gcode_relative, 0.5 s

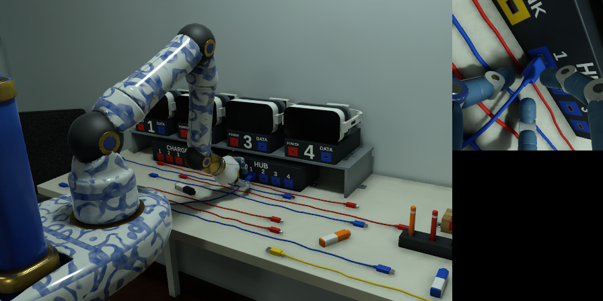R 612 23 33, 83 0 -56, 28 -86 42, 28, tips 0 -22 147, 19 11 146, -19 11 147. Base. Camera -520 -771 612, 75 57 -33, 58 -81 -6

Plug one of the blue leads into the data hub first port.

G91 G1 X9.7 Y-1.9 Z-8.4 A-0.1 B0.7 C0.0 S14.0
M100 (thumb) 0.0 3.8 -1.5
M100 (index) -4.1 -2.2 -0.8
M100 (middle) 4.6 -3.1 -2.0
